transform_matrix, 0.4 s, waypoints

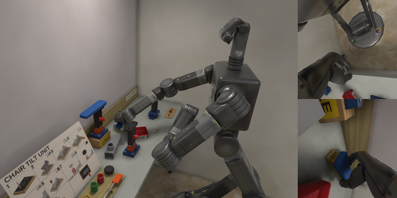R 615 -200 820, -9 -70 -71, 99 -13 0, 56, tips 15 10 125, 24 82 126, 6 81 126, -10 40 66, -21 39 60. L 224 1 889, 69 -4 -73, 67 41 61, 10, tips 15 -34 124, 24 -59 125, 6 -60 126, -10 -40 66, -21 -39 60. Base. Camera 179 989 1604, 19 -88 -43, -97 -22 3
right matrix: 0.090 0.992 -0.093 0.615 0.702 -0.130 -0.701 -0.200 -0.707 -0.002 -0.707 0.820; gripper: 0.056; thumb: 0.015 0.010 0.125; index: 0.024 0.082 0.126; middle: 0.006 0.081 0.126; ring: -0.010 0.040 0.066; little: -0.021 0.039 0.060
left matrix: -0.275 0.673 0.687 0.224 0.909 0.414 -0.042 0.001 -0.313 0.613 -0.725 0.889; gripper: 0.010; thumb: 0.015 -0.034 0.124; index: 0.024 -0.059 0.125; middle: 0.006 -0.060 0.126; ring: -0.010 -0.040 0.066; little: -0.021 -0.039 0.060
base: 0.000 0.000 0.000

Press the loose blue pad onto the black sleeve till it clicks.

right matrix: 0.091 0.991 -0.093 0.616 0.702 -0.130 -0.701 -0.200 -0.707 -0.002 -0.707 0.820; gripper: 0.035; thumb: 0.016 0.029 0.122; index: 0.023 0.070 0.124; middle: 0.006 0.069 0.123; ring: -0.010 0.040 0.064; little: -0.021 0.039 0.058
left gripper: 0.011; middle: 0.006 -0.060 0.125; ring: -0.010 -0.040 0.065
